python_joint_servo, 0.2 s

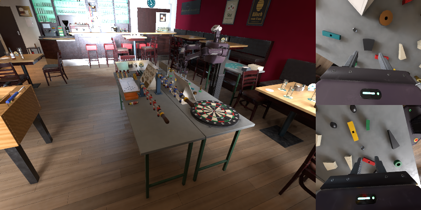R joints 85 39 -104 96 -73 -6 82, 475 -177 121, 0 0 -100, -90 44 0, 38. L joints 94 1 -120 72 -62 12 22, 510 -16 120, 1 0 -100, 61 -79 0, 62. Torso joints 785. Base. Camera 1602 1810 852, -31 -81 -50, -94 35 2
right.servo_j([1.488, 0.686, -1.819, 1.672, -1.272, -0.098, 1.434])
right.gripper.move(0.038)
left.servo_j([1.641, 0.010, -2.089, 1.258, -1.089, 0.212, 0.376])
left.gripper.move(0.062)
torso.move(0.785)
base.move(0.000, 0.000, 0.000)

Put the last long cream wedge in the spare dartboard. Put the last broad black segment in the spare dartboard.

right.servo_j([1.490, 0.584, -1.812, 1.447, -1.273, -0.035, 1.321])
left.servo_j([1.612, -0.003, -2.103, 1.221, -1.075, 0.210, 0.363])
